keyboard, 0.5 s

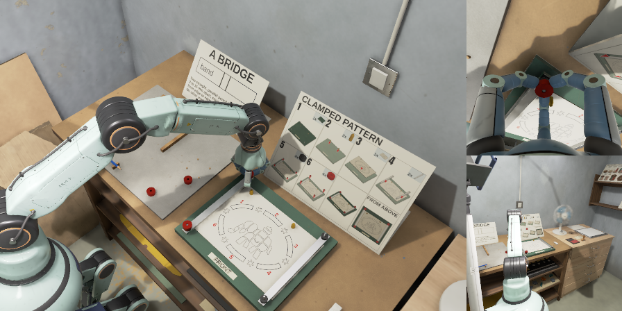R 58 1107 814, 0 100 1, 79 0 -62, 20, tips 0 -18 131, 16 8 131, -16 9 132. Base. Camera 1147, 1 78 63, 100 -1 0

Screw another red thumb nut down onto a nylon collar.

> e45 x15
